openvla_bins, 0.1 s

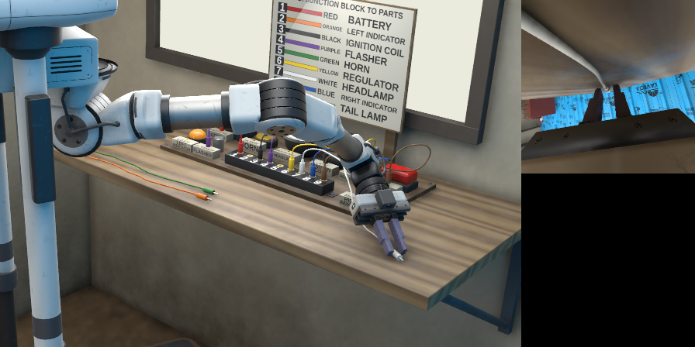R 270 151 1634, 25 81 -53, 94 -7 33, 20. Base. Camera 727, 5 -93 -36

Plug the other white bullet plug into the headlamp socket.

128 128 128 128 128 128 0 128 128 128
